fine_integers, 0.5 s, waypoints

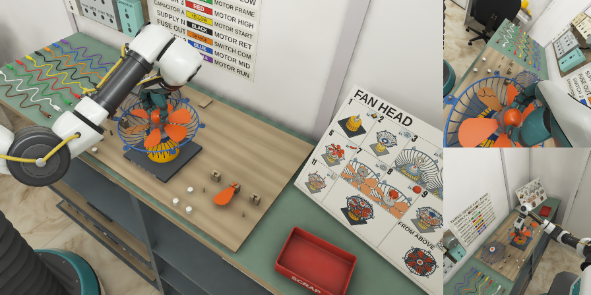R 500 -385 163, 0 0 -100, 28 96 0, 28, tips 15 25 124, 24 68 125, 6 68 125, -9 41 57, -21 41 52. Base. Camera 18 -861 731, 59 35 -72, 52 -85 1
49988,-38480,16337,4413,31079,6,2836,1475,2489,12447,2407,6809,12543,622,6841,12534,-943,4070,5716,-2137,4051,5190,0,0,0

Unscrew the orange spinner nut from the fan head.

49950,-38515,16245,13423,28434,18,3832,1408,1958,12447,2407,7309,12543,622,7341,12534,-938,3988,5908,-2132,3967,5281,3,10,3
